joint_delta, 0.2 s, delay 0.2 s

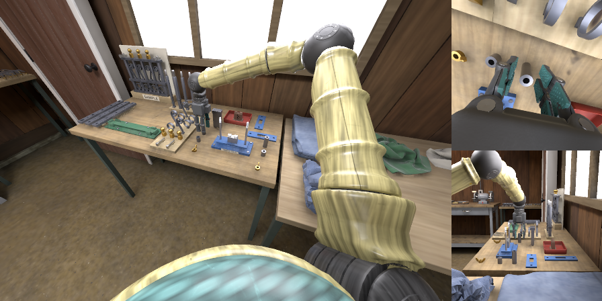R joints 123 30 47 89 -59 -69 -7, 829 -172 51, 0 0 -100, 76 -65 0, 44. Torso joints 458. Base. Head -21 42. Camera 128 -31 513, 69 -27 -67, -37 -93 0

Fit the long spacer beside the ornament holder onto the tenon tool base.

R500500500500500501500464 B500500500
